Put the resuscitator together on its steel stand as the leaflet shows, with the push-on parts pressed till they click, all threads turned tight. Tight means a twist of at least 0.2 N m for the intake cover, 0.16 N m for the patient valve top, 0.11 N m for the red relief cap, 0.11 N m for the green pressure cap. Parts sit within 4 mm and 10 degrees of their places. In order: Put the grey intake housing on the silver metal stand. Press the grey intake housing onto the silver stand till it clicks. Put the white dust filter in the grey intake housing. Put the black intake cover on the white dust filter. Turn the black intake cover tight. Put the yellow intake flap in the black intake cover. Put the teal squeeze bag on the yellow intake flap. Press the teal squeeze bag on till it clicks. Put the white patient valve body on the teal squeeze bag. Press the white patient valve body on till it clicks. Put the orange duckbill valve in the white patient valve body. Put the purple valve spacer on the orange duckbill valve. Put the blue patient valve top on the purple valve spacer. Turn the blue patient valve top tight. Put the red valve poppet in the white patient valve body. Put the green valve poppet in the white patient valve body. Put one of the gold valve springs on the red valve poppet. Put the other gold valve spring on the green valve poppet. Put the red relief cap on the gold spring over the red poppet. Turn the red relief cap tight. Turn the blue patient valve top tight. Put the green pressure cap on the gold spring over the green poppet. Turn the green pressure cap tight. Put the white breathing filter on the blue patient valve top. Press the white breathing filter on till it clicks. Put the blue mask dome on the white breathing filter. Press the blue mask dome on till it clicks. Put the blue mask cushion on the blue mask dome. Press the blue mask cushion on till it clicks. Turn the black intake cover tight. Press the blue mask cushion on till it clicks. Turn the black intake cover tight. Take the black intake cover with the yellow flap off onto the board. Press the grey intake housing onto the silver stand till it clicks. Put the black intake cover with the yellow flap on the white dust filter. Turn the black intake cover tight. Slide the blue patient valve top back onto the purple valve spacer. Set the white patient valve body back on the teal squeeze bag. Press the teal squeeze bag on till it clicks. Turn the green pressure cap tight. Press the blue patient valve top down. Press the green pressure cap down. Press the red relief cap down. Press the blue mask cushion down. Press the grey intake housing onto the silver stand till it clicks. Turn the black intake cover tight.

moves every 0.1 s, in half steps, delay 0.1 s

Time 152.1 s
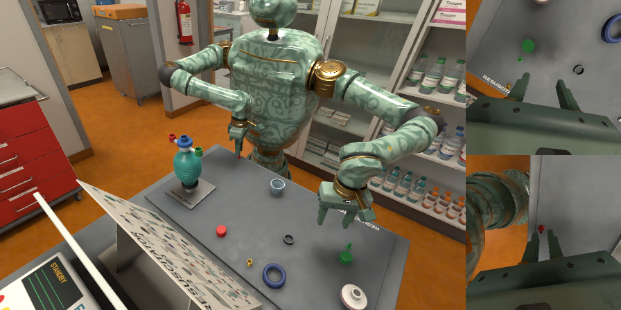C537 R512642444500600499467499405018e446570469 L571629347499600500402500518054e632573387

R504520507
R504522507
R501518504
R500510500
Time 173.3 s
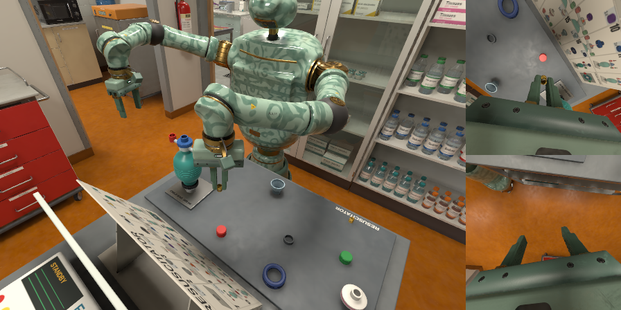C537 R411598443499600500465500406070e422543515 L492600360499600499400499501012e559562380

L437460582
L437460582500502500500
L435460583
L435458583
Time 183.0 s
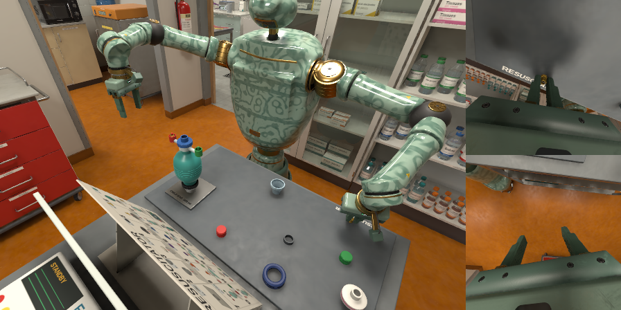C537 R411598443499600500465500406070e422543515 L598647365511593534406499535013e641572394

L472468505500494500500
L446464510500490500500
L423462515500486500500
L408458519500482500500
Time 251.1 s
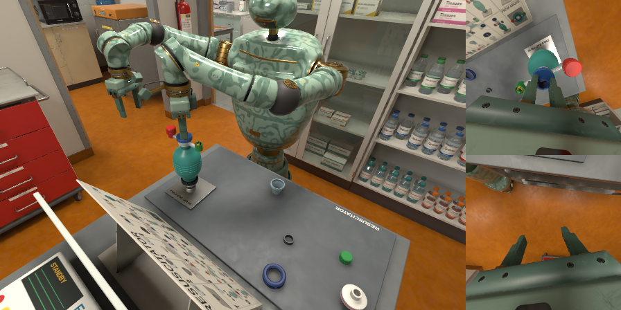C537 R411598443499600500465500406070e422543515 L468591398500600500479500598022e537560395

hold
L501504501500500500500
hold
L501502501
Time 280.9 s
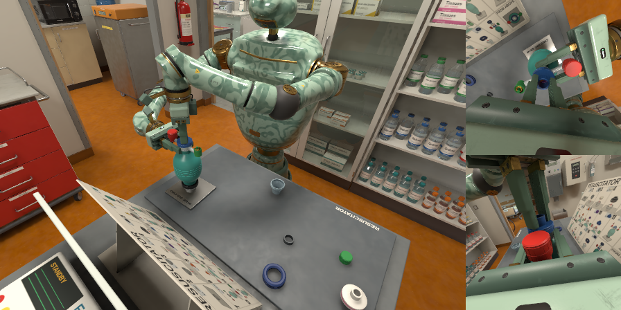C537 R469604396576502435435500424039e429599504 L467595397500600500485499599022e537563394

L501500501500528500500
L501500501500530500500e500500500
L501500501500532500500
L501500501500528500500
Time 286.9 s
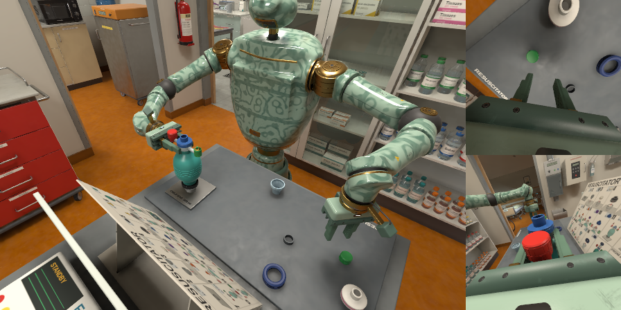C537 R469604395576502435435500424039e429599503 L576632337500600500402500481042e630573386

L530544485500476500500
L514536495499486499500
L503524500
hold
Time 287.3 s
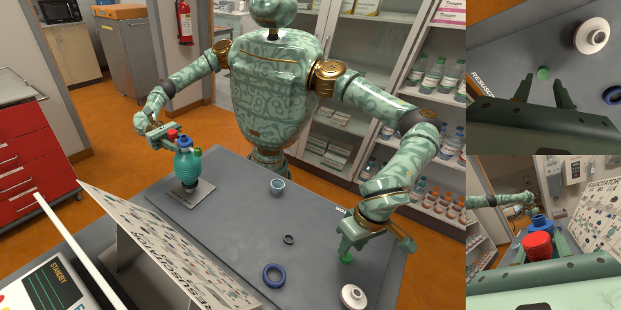C537 R469604395576502435435500424039e429599503 L581641334500600501406500466042e630575386

hold
hold
hold
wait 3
L501514499500500503500
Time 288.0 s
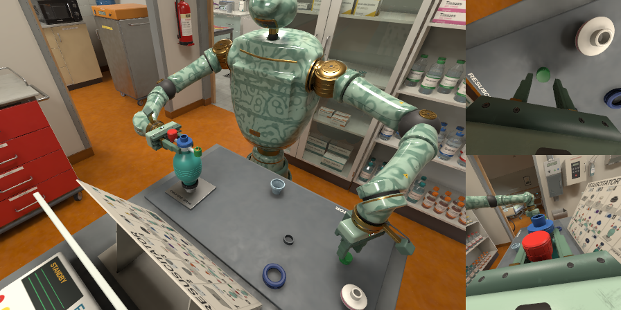C537 R469604395576502435435500424039e429599503 L581642334500600500406500466042e630575386

L501526499
L501528499
L500520500
L500512503
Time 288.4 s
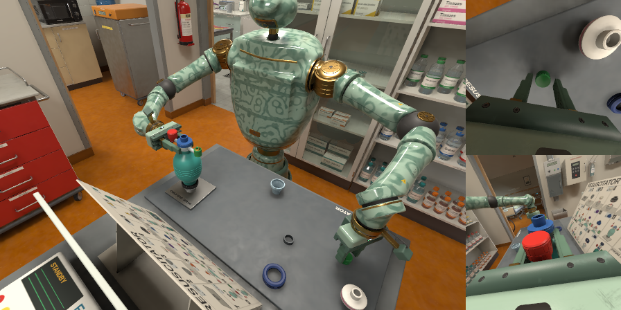C537 R469604395576502435435500424039e429599503 L581647333499600500406499466042e629577386

hold
hold
hold
L500498500499500501497
L500498500499500501496
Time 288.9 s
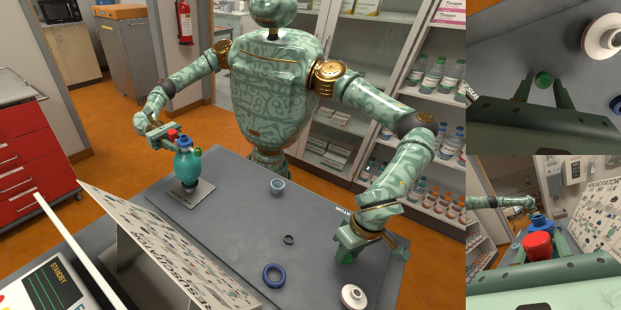C537 R469604395576502435435501424039e429599503 L581647333498600500406498466039e630577386

hold
L501500501500500500497
hold
L501498501500500500497
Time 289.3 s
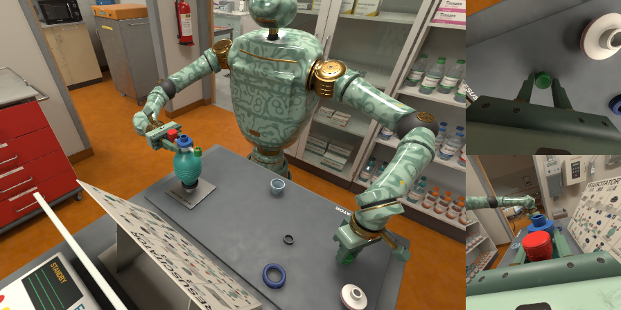C537 R469604395576502435435500424039e429599503 L581648333498600500406498466035e630577386

hold
L500498500500500500497
hold
hold
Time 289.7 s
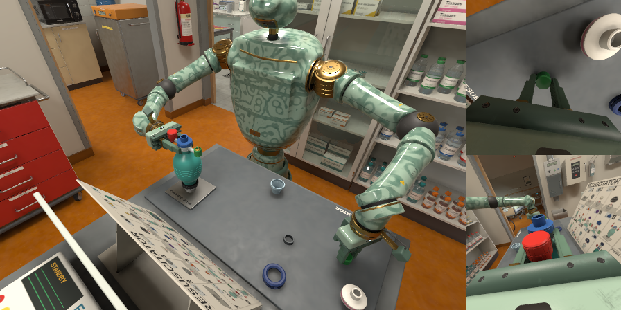C537 R469604395576502435435500424039e429599503 L581647333498600500406498466030e630577386

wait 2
L496486504
L484472509500498500500
L464462520503496500500
L443458532503496500500
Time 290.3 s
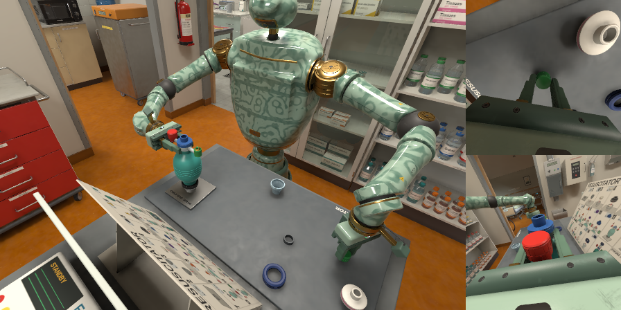C537 R469604396576502435435500424039e429599503 L577643335498600501406498465030e629576386

L424452539504496502500
L415448544504494502500
L414446546504494502500
L414448546504494502500e455484476
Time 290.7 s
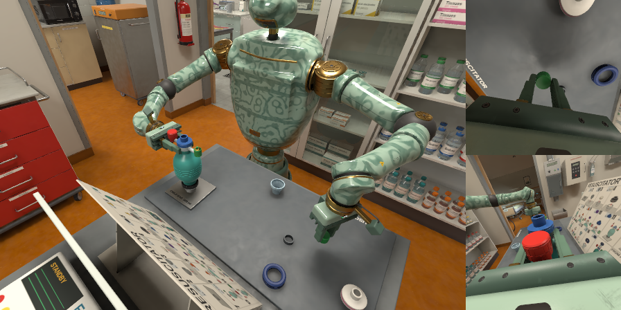C537 R469604395576502435435501424039e429599503 L561632344497600503408499462030e623575383

L412448544506494503500
L414446546506494503500
L412446547504494502500
L412446547504494502500
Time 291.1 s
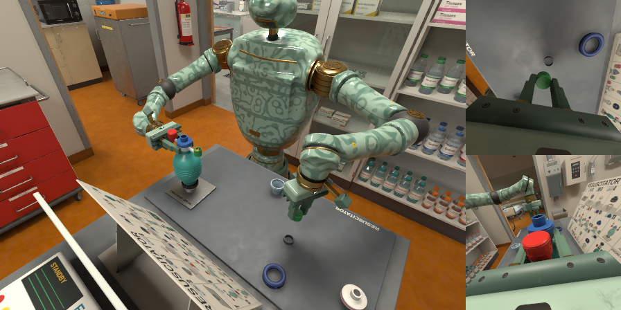C537 R469604395576502435435501424039e429599503 L543621354496600506409499458030e613571378

L412446547506494503500
L414446546504494504500
L414448546503494503500
L414448546504494502500
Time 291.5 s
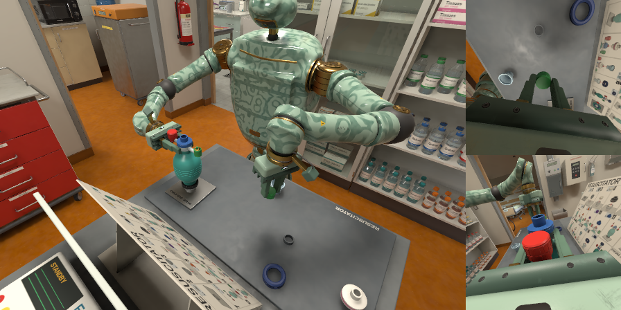C537 R469604395576502435435500424039e429599503 L525610364494599508411499453030e598566375

L414448546506494503500
L414446546504494504500
L414444546504494504500
L414446546504494502500
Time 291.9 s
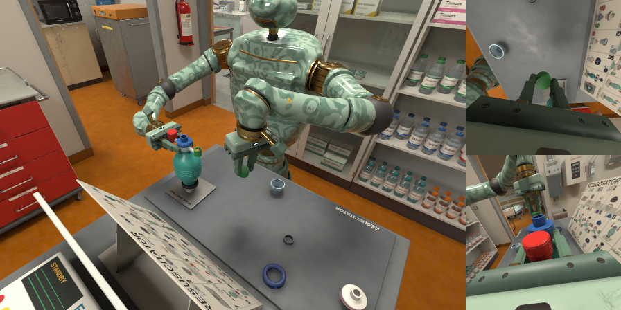C537 R469604395576502435435500424039e429599503 L507599373492599511414499450030e582559375

L412446547504494502500
L414448546504494504500
L418448544504494504500
L424454542503494503500
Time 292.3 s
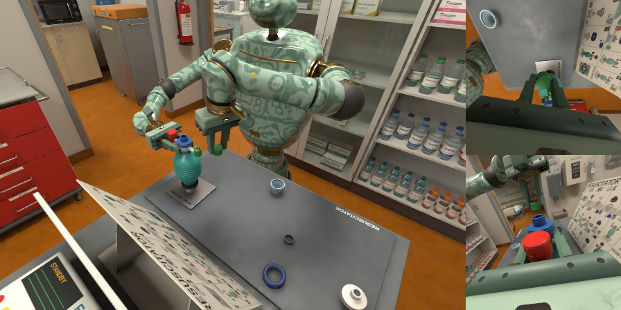C537 R469604395576502435435501424039e429599503 L489588383491599514416500446030e565551380

L435474536503496503500
L451496527501496504500
L474516513
L491522505
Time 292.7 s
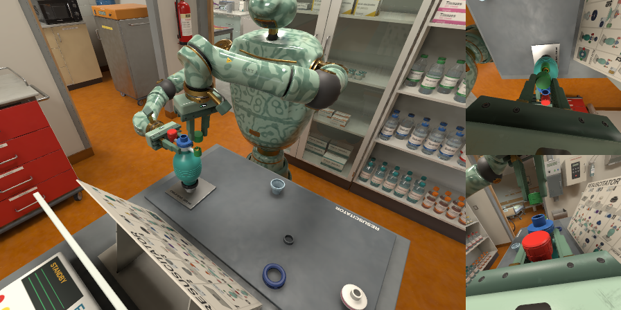C537 R469604396576502435435501424039e429599503 L478587388489598515418499443030e555550384

L500516503
hold
hold
hold
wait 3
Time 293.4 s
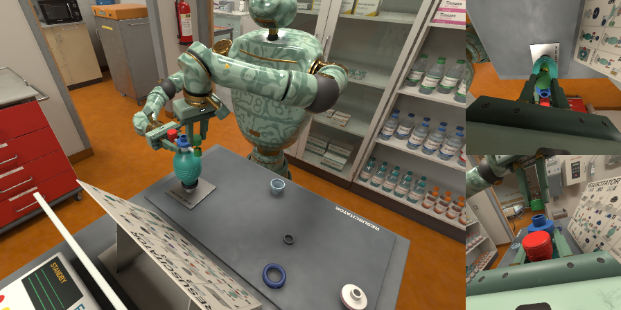C537 R469604396576502435435500424039e429599503 L478589388488598515418499443030e555551383

L504510496501500499500
L507520490
L506520492
L503512497
L501506501
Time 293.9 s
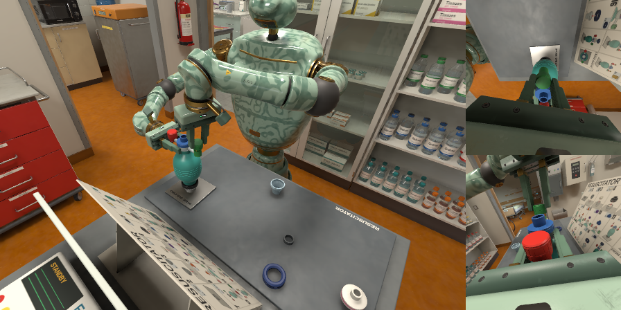C537 R469604395576502435435501424039e429599503 L479592387489598516418500443030e556554383

L500506503
hold
L500500503
L498498504
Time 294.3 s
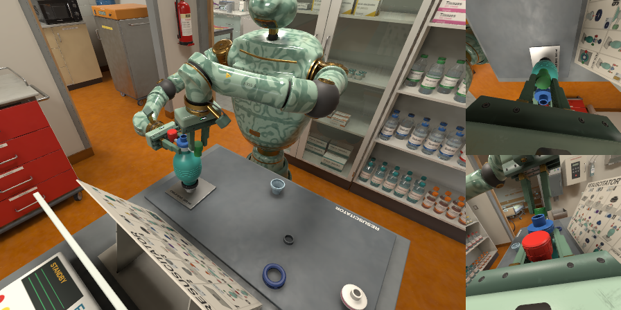C537 R469604395576502435435500424039e429599503 L479593387489598516418500443030e556554383

hold
hold
hold
L501498501500500500508
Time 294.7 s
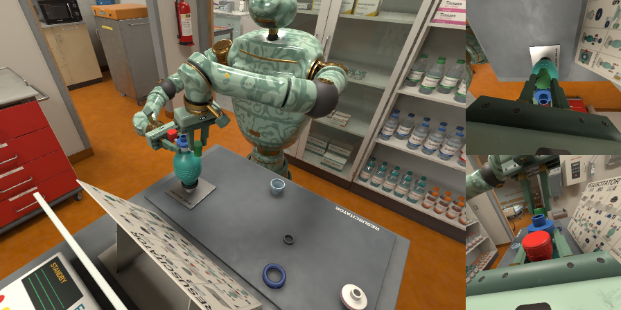C537 R469604395576502435435500424039e429599503 L478593387489598516418500443030e556554383

hold
hold
hold
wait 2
L501500501497500497500
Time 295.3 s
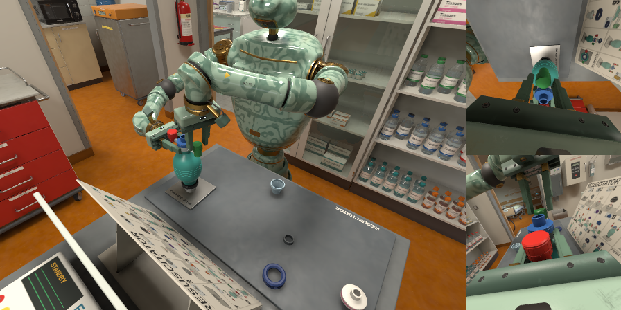C537 R469604395576502435435500424039e429599503 L479593388489598516418500443038e556554383

L501502501489500491500
L500502503482500487500
L498500504478500485500
L499498501481500488500
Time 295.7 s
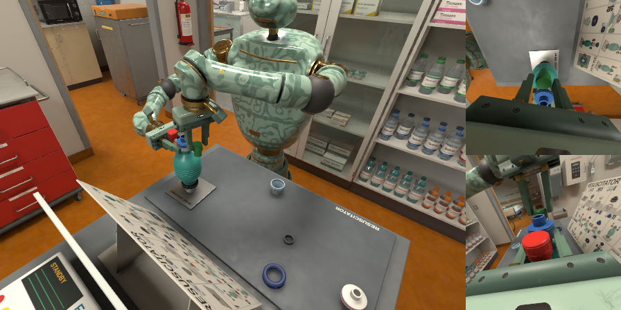C537 R469604396576501435435500424039e429599503 L478594388497600505418500443038e552551385

hold
hold
hold
hold
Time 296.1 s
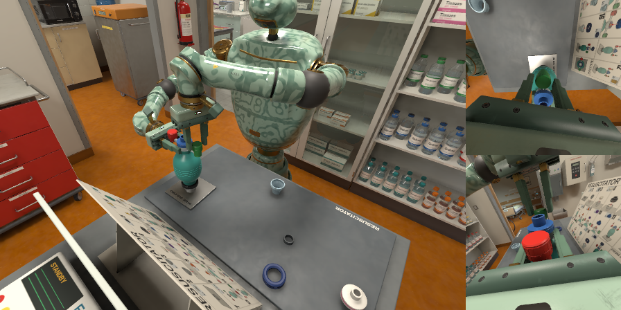C537 R469604396576502435435500424039e429599503 L478594388500600500418500443038e550550386

hold
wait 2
L501500501500456500500
L501500501500410500500
L501498501500388500500
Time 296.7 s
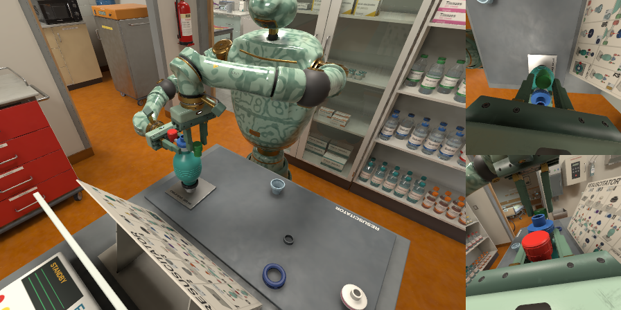C537 R469604395576502435435500424039e429599503 L478594388500600500439500421038e551547387

L503498503501386499500
L501498501501388499500
L501498501500388500500e500462514
L501498501500386500500
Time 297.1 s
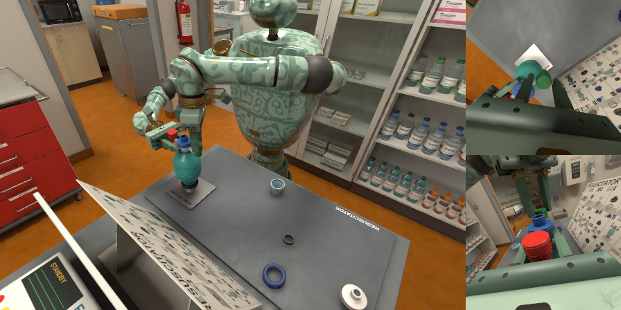C537 R469604395576502435435501424039e429599503 L478594388500600501516501401038e551540389

L501496501500386500500
L501498501500386500500e497478511
L503498500500396500500
L503500500500434500500e499496501
